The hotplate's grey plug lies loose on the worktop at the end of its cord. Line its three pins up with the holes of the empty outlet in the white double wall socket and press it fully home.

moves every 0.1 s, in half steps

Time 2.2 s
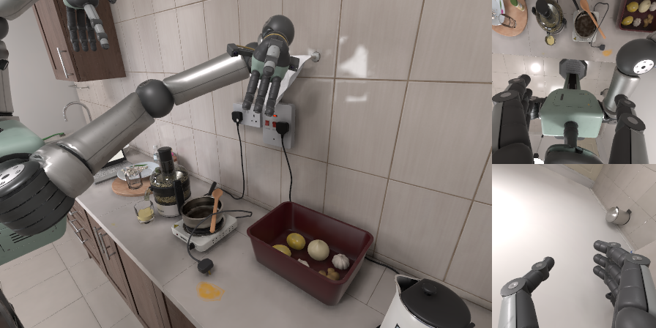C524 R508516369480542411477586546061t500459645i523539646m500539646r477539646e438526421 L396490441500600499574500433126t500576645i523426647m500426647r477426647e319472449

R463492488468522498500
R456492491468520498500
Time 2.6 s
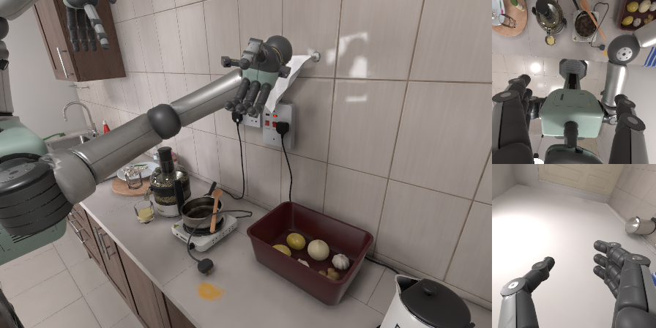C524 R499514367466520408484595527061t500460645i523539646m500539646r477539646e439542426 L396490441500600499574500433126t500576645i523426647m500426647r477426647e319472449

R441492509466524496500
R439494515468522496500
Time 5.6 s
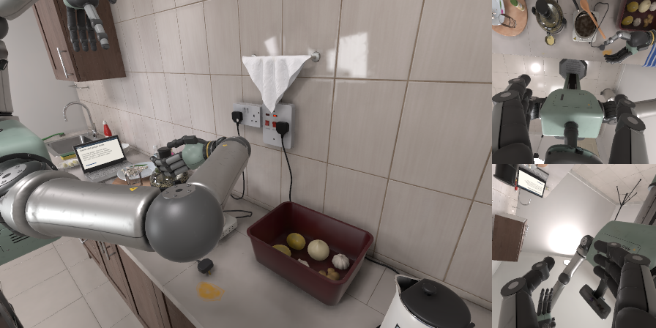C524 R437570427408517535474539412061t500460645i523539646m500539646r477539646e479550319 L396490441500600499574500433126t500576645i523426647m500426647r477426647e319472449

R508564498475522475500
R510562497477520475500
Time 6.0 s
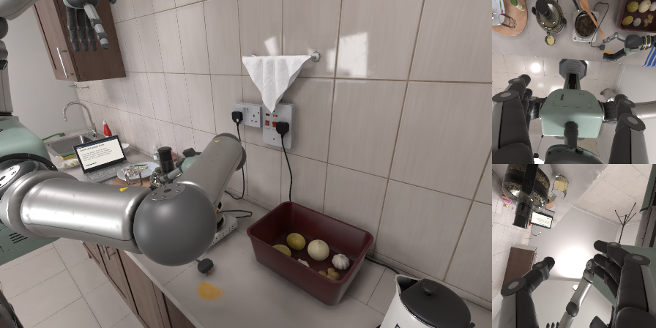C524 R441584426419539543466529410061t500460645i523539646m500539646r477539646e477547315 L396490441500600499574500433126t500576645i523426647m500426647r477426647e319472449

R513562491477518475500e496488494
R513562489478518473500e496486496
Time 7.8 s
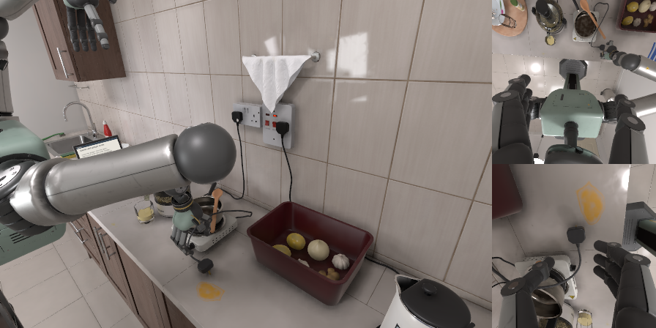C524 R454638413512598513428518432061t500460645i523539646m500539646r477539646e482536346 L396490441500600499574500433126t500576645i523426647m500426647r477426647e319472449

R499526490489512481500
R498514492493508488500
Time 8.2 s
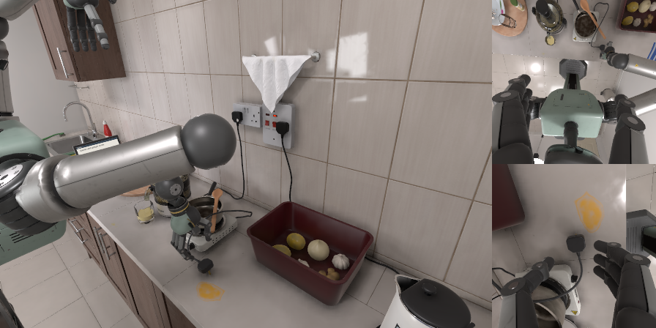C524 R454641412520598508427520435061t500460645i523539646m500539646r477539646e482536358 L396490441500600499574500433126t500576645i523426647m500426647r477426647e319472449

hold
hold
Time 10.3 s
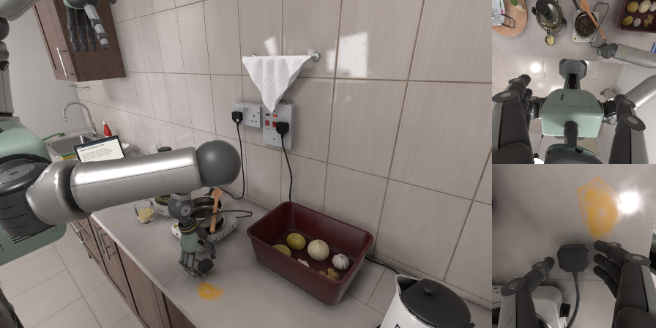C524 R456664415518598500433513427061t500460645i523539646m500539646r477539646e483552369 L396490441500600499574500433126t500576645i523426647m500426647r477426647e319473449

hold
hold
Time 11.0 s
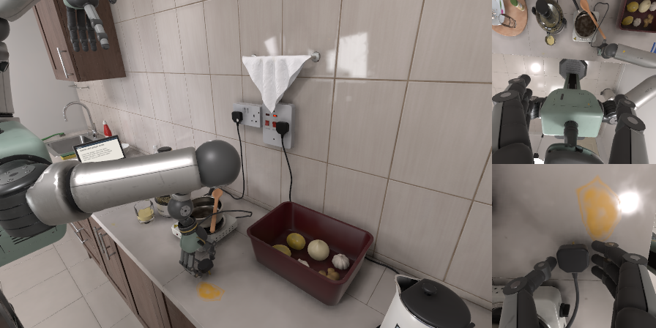C524 R456664415518598500433513427053t500464645i523535646m500535646r477535646e483552369 L396490441500600499574500433126t500576645i523426647m500426647r477426647e320473449

Rt500505500i500495500m500495500r500495500
Rt500505500i500495500m500495500r500495500
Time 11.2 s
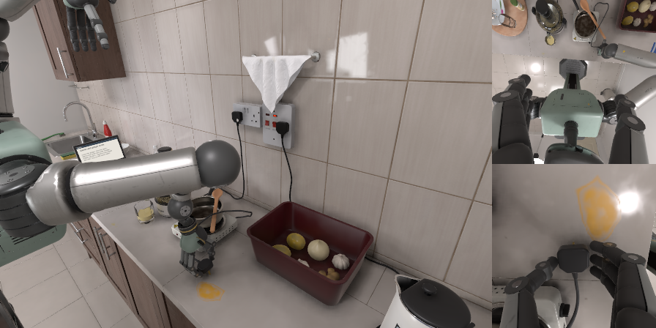C524 R456664415518598500433513427048t500466645i523532646m500532646r477532646e483552369 L396490441500600499574500433126t500576645i523426647m500426647r477426647e320473449

Rt500505500i500495500m500495500r500495500
Rt500499500i500495500m500500501r500495500
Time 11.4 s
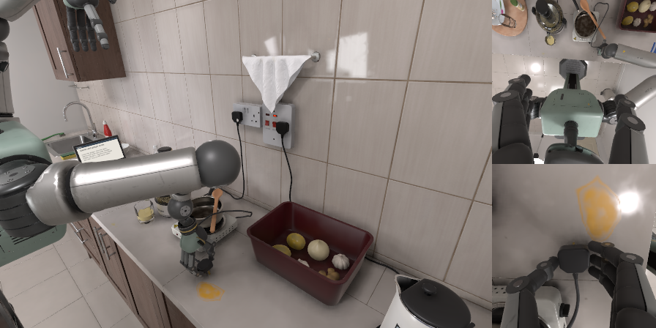C524 R456664415518598500433513427046t500467645i523530646m500532647r477530646e483552369 L396490441500600499574500433126t500576645i523426647m500426647r477426647e320473449

Rt500499500i500495500r500495500
Ri500499500r500495500
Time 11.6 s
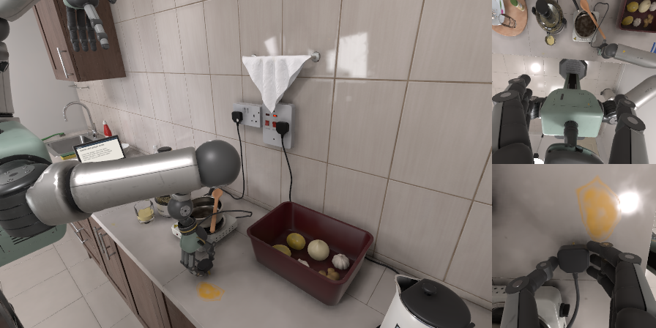C524 R456664415518598500433513427048t500466645i523528647m500532647r477526646e483552369 L396490441500600499574500433126t500576645i523426647m500426647r477426647e320473449

Ri500501500m500500499r500495500
Rr500495500
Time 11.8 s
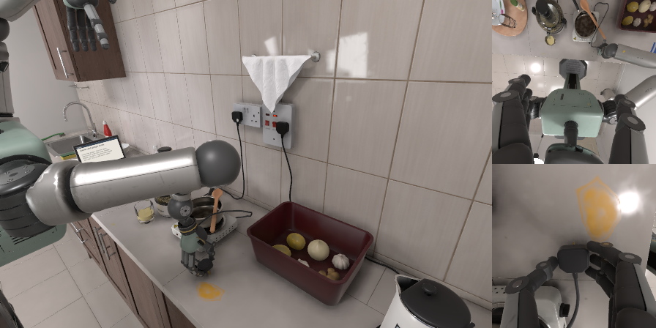C524 R456664415518598500433513427048t500466645i523529647m500532647r477524646e483552369 L396490441500600499574500433126t500576645i523426647m500426647r477426647e320473449

Rr500495500
Rr500496500
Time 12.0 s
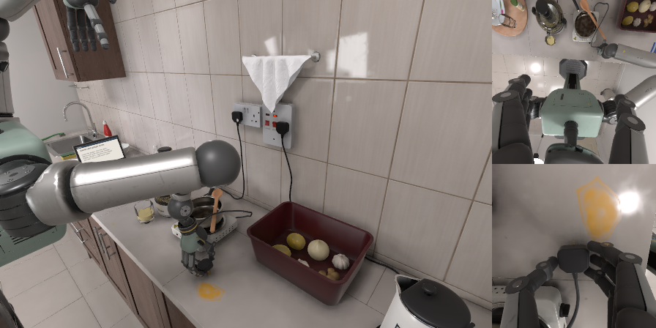C524 R456664415518598500433513427048t500466645i523529647m500532646r477521647e483552369 L396490441500600499574500433126t500576645i523426647m500426647r477426647e320473449

Rr500495500
Rt500508499i500496499m500496500r500497499
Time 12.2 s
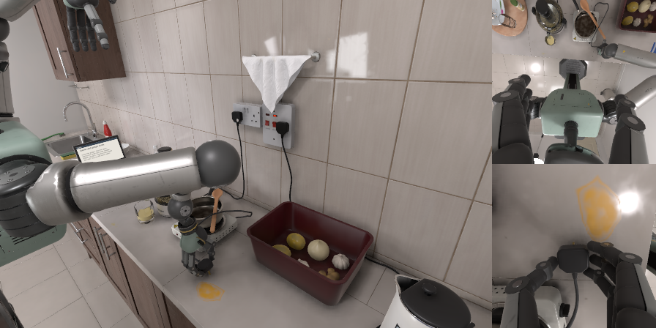C524 R456664415518598500433513427048t500466645i523529647m500532646r477520647e483552369 L396490441500600499574500433126t500576645i523426647m500426647r477426647e320473449

Rt500524493i500488497m500488498r500489496
Rt500538484i500480494m500480495r500482493
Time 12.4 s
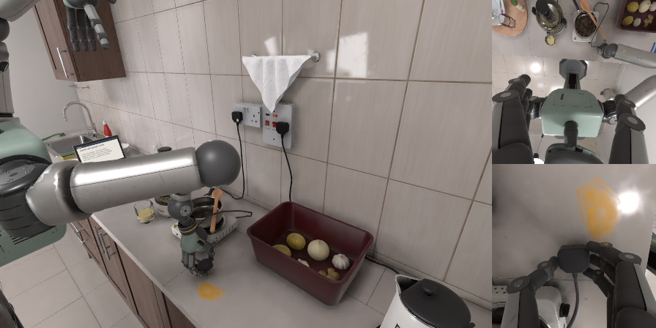C524 R456664415518598500433513427044t500469644i523527646m500531646r477520646e483552369 L396490441500600499574500433126t500576645i523426647m500426647r477426647e320473449

R498490496504502500500t500540481i500479493m500478494r500479491
R499476490510508499500t500539481i500477493m500476493r500478491
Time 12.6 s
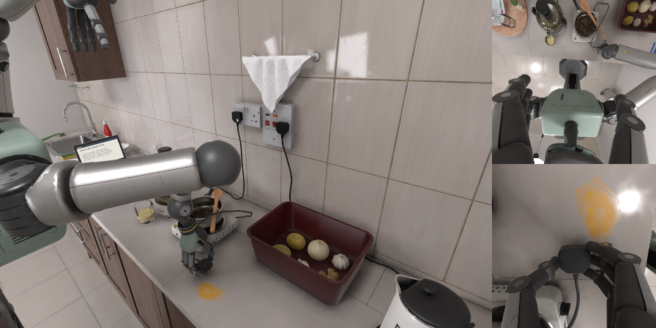C524 R456662414518598502432514428042t500471644i523527646m500531646r477520646e483551368 L396490441500600499574499433126t500576645i523426647m500426647r477426647e320473449

R497464488512512499500r500477491
R493454488510512501500t500538482
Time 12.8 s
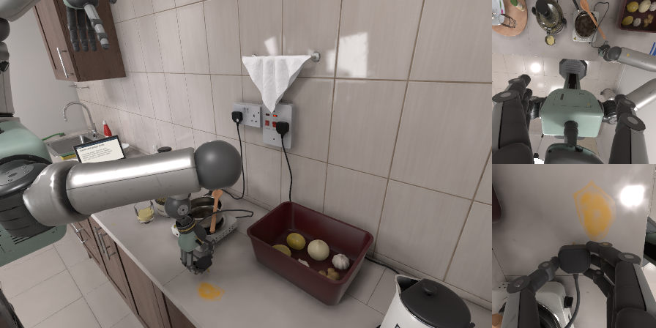C524 R456658413519598506429517432042t500471644i523527646m500531646r477519646e484550363 L396490441500600499574500433126t500576645i523426647m500426647r477426647e320473449

R490442493508510500500
R488432499506506498500
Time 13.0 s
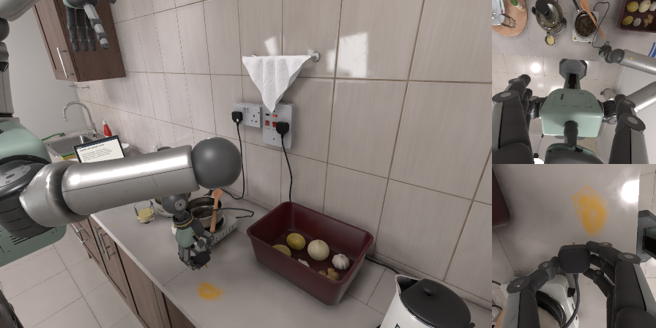C524 R455652412519598508427519435042t500471644i523527646m500531646r477519646e484547360 L396490440500600499574500433126t500576645i523426647m500426647r477426647e320473449

R488442501502504498500
R492470500
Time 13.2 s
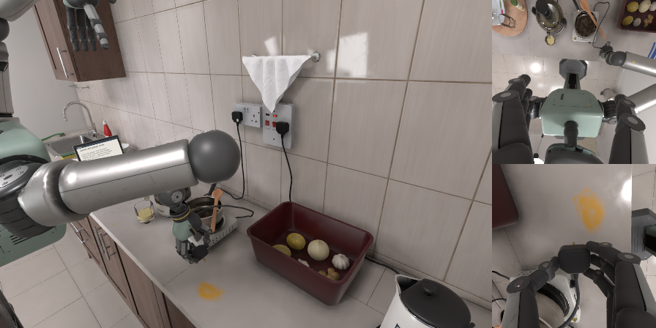C524 R454647412519598508426520436042t500471644i523527646m500531646r477519646e483543359 L396490440500600499574500433126t500576645i523426647m500426647r477426647e320473449

hold
hold
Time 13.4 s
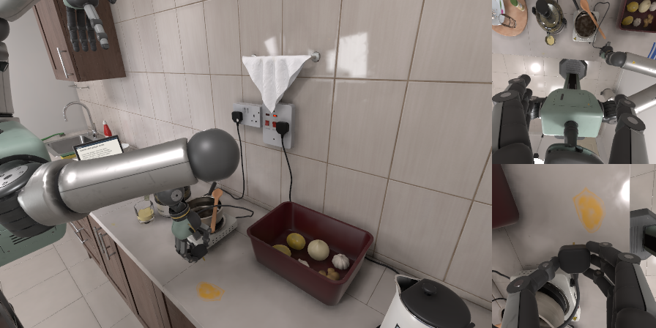C524 R454646412519598508426520436042t500471644i523527646m500531646r477519646e483543359 L396490441500600499574499433126t500576645i523426647m500426647r477426647e320473449

hold
hold
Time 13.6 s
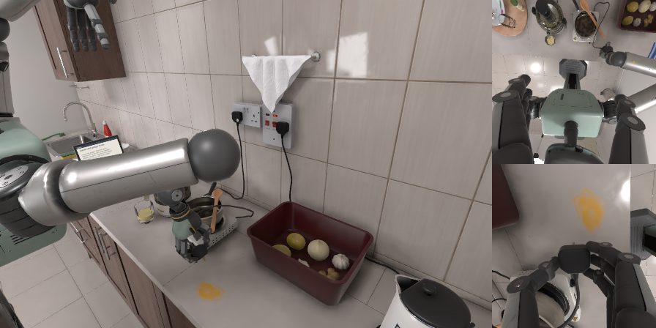C524 R454646412519598508426520436042t500471644i523527646m500531646r477519646e483543359 L397490441500600499574500433126t500576645i523426647m500426647r477426647e320473449

R506480508500492504500
R515460517500482506500e498478472
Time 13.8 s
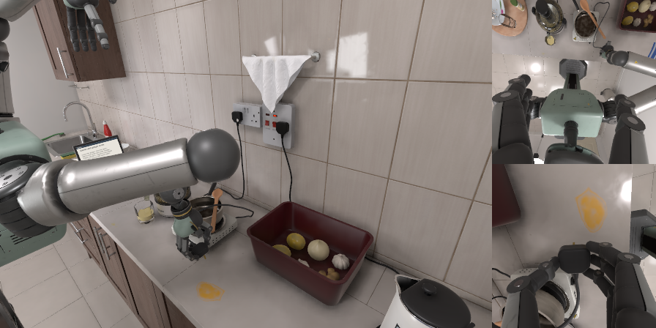C524 R455643414517598509428518433042t500471644i523527646m500531646r477519646e483542357 L396490441500600499574500433126t500576645i523426647m500426647r477426647e320473449

R525440523502474504500e496468460
R530428528504468502500e495470454
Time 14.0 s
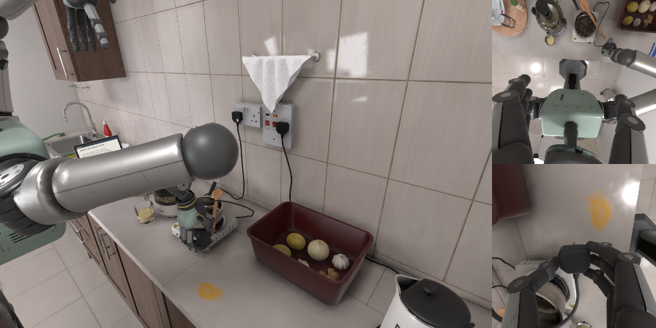C524 R458637417515598511436518425042t500471644i523527646m500531646r477519646e483538353 L396490441500600499574499433126t500576645i523426647m500426647r477426647e319472449

R532426532506466498500e492474461
R530430536509466490500
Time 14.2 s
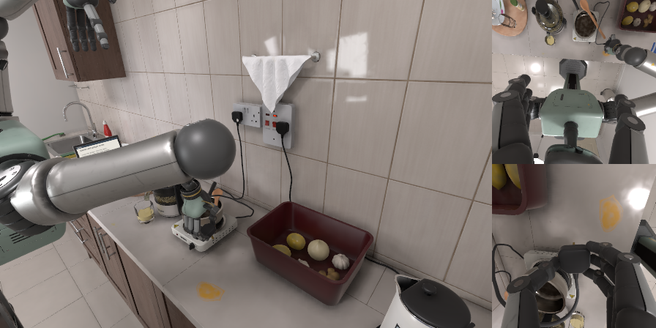C524 R461631419514598514444520420042t500471644i523527646m500531646r477519646e482535348 L396490440500600499574499433126t500576645i523426647m500426647r477426647e319472449

R528436538511468485500
R526440540511470481500
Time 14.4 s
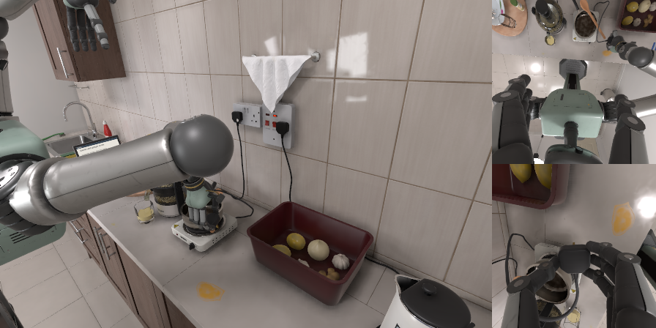C524 R466622425518596522458527413042t500471644i523527646m500531646r477519646e481533346 L397490441500600499574500433126t500576645i523426647m500426647r477426647e319472449

R522446537511472479500
R520448537509472476500
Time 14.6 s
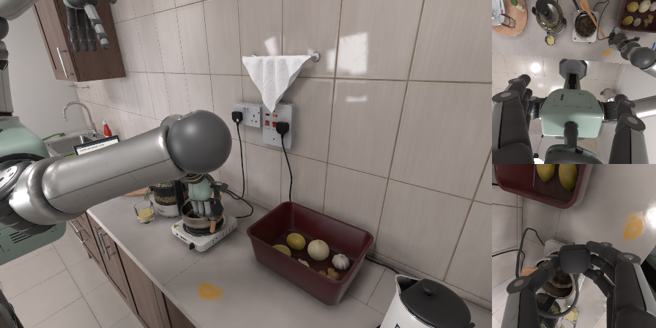C524 R469617429523593528470534411042t500471644i523527646m500531646r477519646e481531345 L396490441500600499574500433126t500576645i523426647m500426647r477426647e319472449

R520450537509474475500
R518452537510476473500e494478506
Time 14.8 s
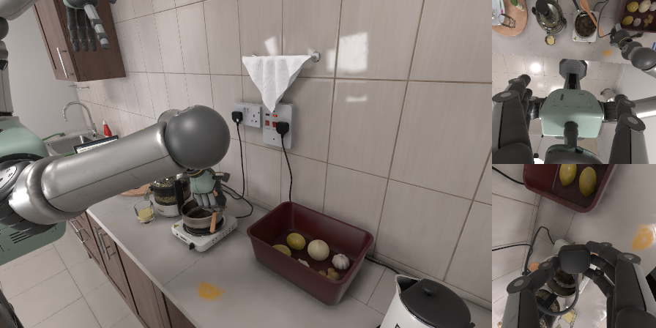C524 R471611433529590533482539410042t500471644i523527646m500531646r477519646e480529345 L396490441500600499574500433126t500576645i523426647m500426647r477426647e319472449

R516454537510478473500
R518454539510478473500
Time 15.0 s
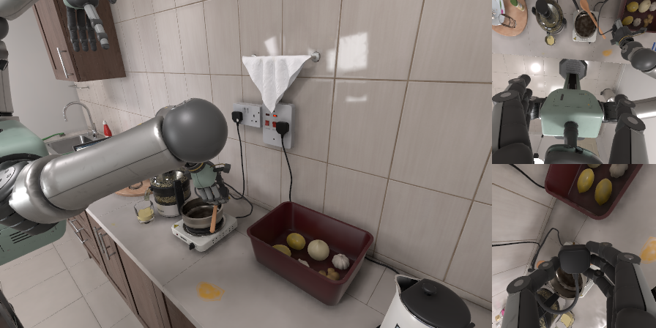C524 R474606438535585539495544410042t500471644i523527646m500531646r477519646e479527346 L396490441500600499574500433126t500576645i523426647m500426647r477426647e319472449

R516456537510478471500
R516458537510478471500
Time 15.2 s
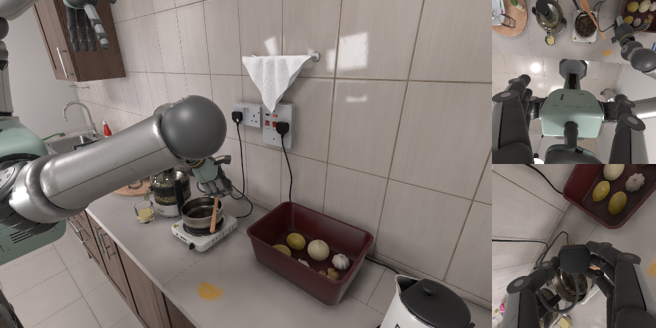C524 R476602442541579545507547412042t500471644i523527646m500531646r477519646e479526347 L396490441500600499574500433126t500576645i523426647m500426647r477426647e319472449

R518460539508480470500
R518462539508482468500
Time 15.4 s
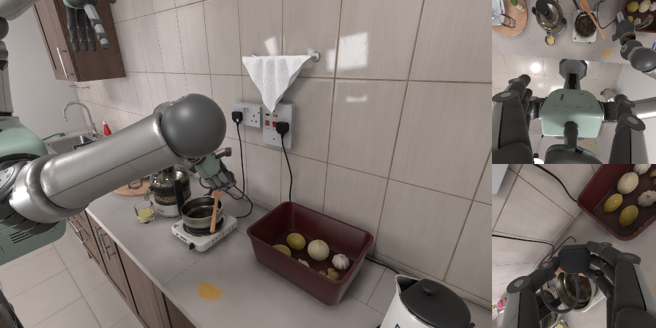C524 R479597446546573551519547414042t500471644i523527646m500531646r477519646e479525348 L397490440500600499574500433126t500576645i523426647m500426647r477426647e319472449

R516460541508482468500
R516462541508482468500e497494512
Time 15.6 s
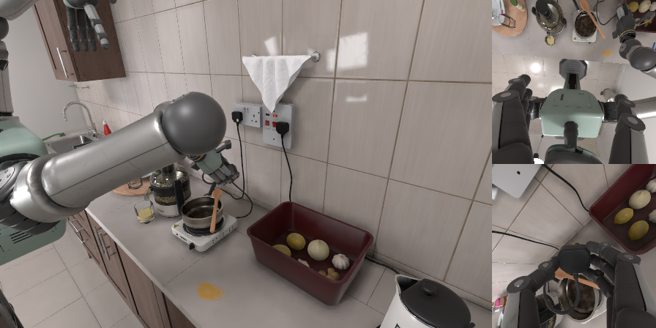C524 R481593451550566556531547417042t500471644i523527646m500531646r477519646e479525349 L397490441500600499574500433126t500576645i523426647m500426647r477426647e319472449

R518462543508482466500
R516464543506484466500
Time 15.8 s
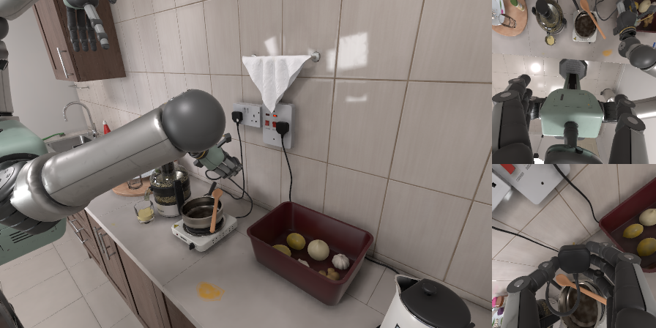C524 R483589456554558561542544421042t500471644i523527646m500531646r477519646e479524350 L396490441500600499574500433126t500576645i523426647m500426647r477426647e319472449

R515466545506486466500
R515466549506486466500
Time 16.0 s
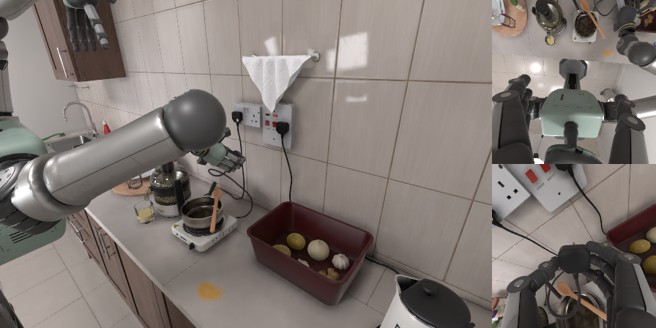C524 R485586462558550565551540424042t500471644i523527646m500531646r477519646e479524353 L396490441500600499574500433126t500576645i523426647m500426647r477426647e319472449

R513468549506488466500
R511468551506490464500
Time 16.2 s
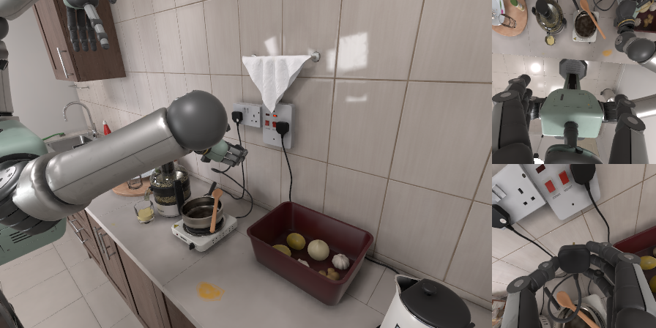C524 R487582467561541568559534427042t500471644i523527646m500531646r477519646e479525355 L397490441500600499574500433126t500576645i523426647m500426647r477426647e319472449

R511468553504490464500
R509470555504492464500e496498534
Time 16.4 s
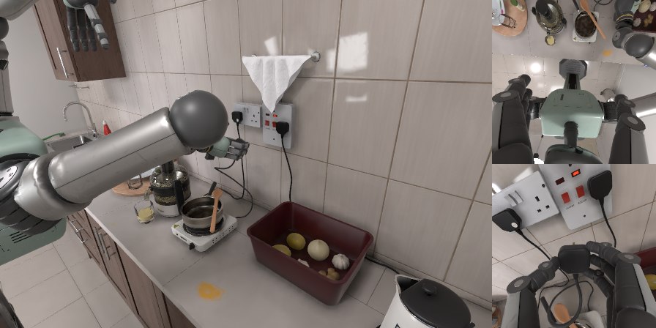C524 R489579473563531571566526429042t500471644i523527646m500531646r477519646e479526358 L396490441500600499574500433126t500576645i523426647m500426647r477426647e319472449

R507472552504494464500e492492542
R505474556502496462500e487488547
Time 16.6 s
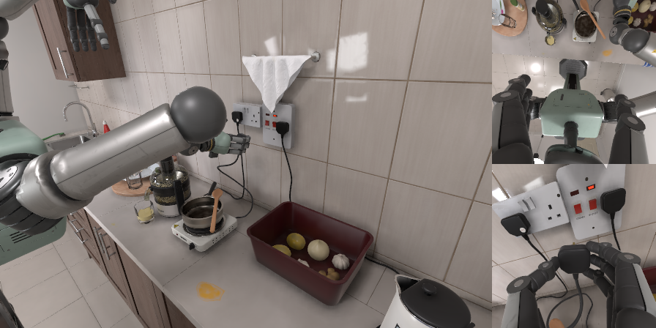C524 R490577478565524572569520431042t500471644i523527646m500531646r477519646e478525363 L397490441500600499574500433126t500576645i523426647m500426647r477426647e319472449

R503476558502496462500e481480557
R501480556502496464500e470470564
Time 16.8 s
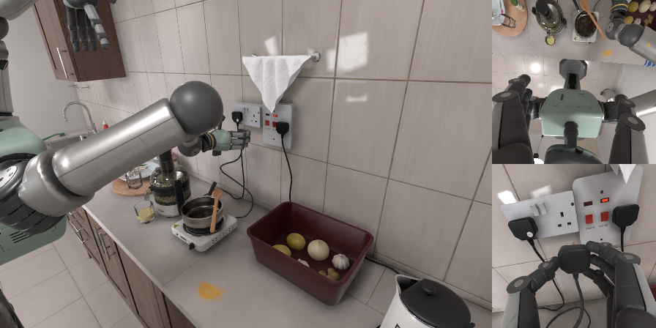C524 R491574486567512573573508432042t500471644i523527646m500531646r477519646e476523369 L396490441500600499574500433126t500576645i523426647m500426647r477426647e319472449

R499482546502498470500e466468562
R496486534501498478500e471476550
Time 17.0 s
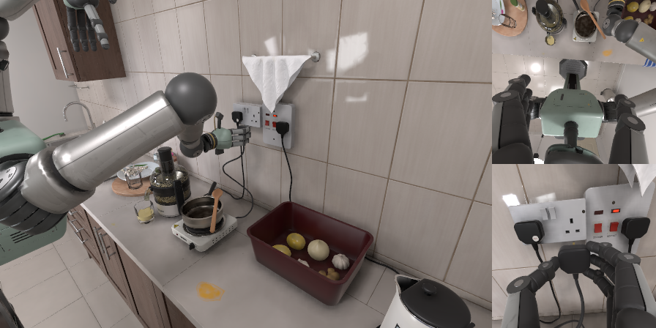C524 R491572491568504574574500432042t500471644i523527646m500531646r477519646e472520375 L396490441500600499574500433126t500576645i523426647m500426647r477426647e319473449

R495490518e482484529
Re493496512
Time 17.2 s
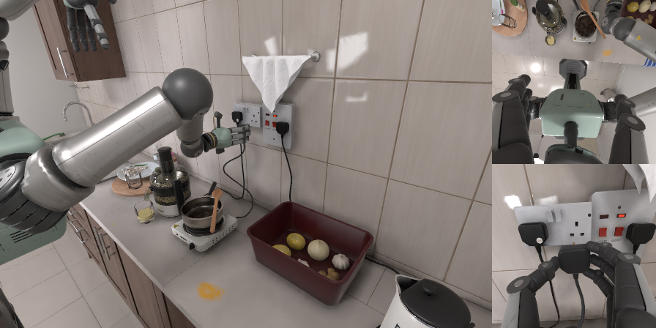C524 R491572492567503574574498433042t500471644i523527646m500531646r477519646e470518378 L396490441500600499574499433126t500576645i523426647m500426647r477426647e319472449

R498498496502500500500
hold
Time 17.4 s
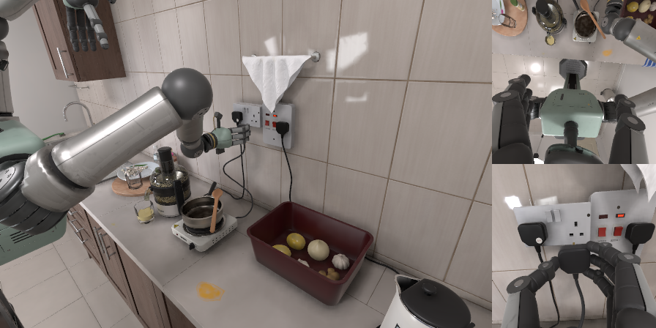C524 R491572492567502574574499433042t500471644i523527646m500531646r477519646e470518379 L396490441500600499574499433126t500576645i523426647m500426647r477426647e319473449

hold
R500486502
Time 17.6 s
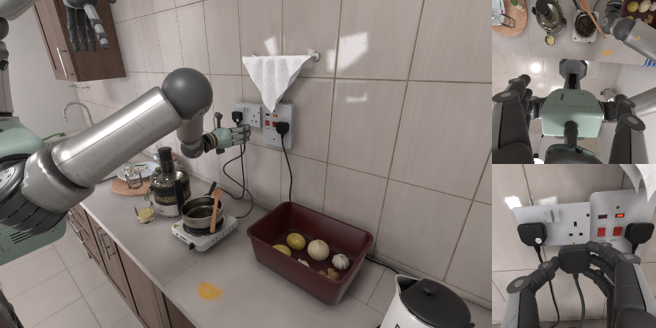C524 R491572492567502574574499433042t500471644i523527646m500531646r477519646e470518379 L396490440500600499574500433126t500576645i523426647m500426647r477426647e319473449

R504474502
R508466500502500498500
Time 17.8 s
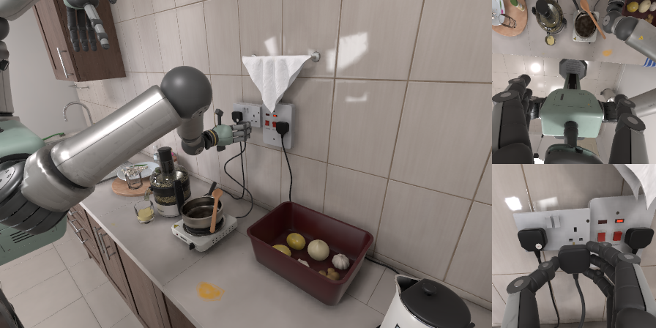C524 R492568493567502574574499433042t500471644i523527646m500531646r477519646e470517377 L396490441500600499574499433126t500576645i523426647m500426647r477426647e319473449

R510468501t500537483m500475492e505498488
R510472505e509506490
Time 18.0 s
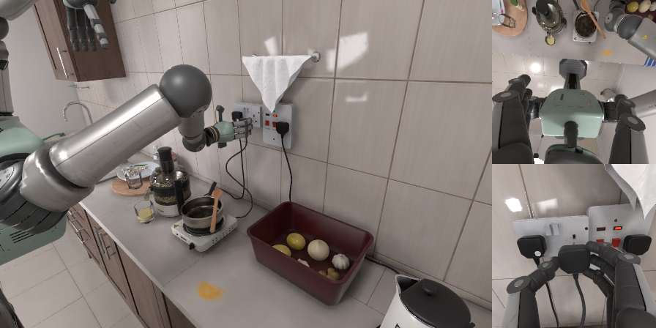C524 R494565493567501574574499433042t500471644i523527646m500531646r477519646e470516376 L396490441500600499574499433126t500576645i523426647m500426647r477426647e319472449

R510482507502500500500e506508496
R508492508e502506502
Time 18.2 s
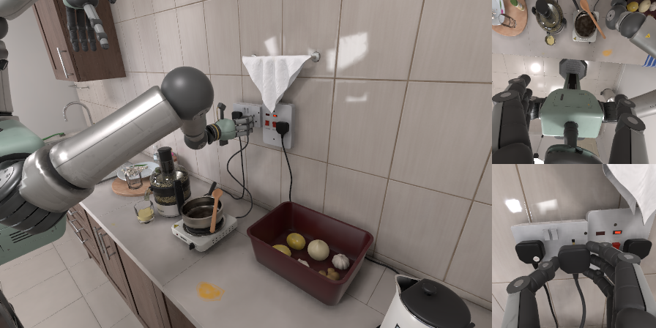C524 R495564494567501574574499433042t500471644i523527646m500530646r477519646e471517375 L396490440500600499574500433126t500576645i523426647m500426647r477426647e319472449

R506496508
R500496506
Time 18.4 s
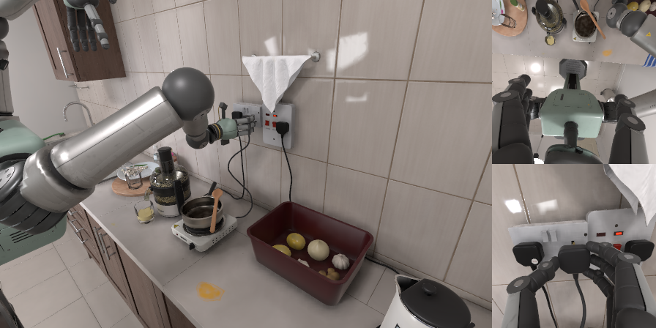C524 R496564494567501574574499433042t500471644i523527646m500530646r477519646e471517375 L397490441500600499574500433126t500576645i523426647m500426647r477426647e319472449

R498496502e504508502
Re506510500
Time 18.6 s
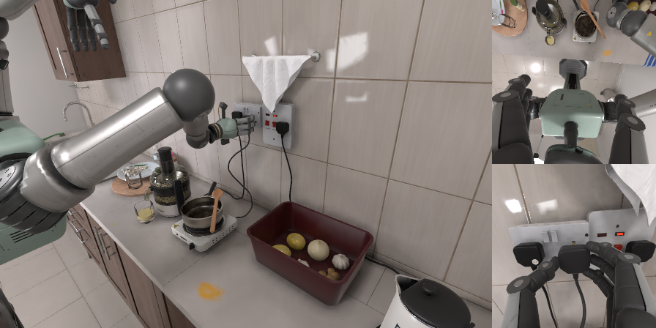C524 R496563495567501574574499433042t500471644i523527646m500530646r477519646e472518375 L396490441500600499574499433126t500576645i523426647m500426647r477426647e319472449

R498498498
hold
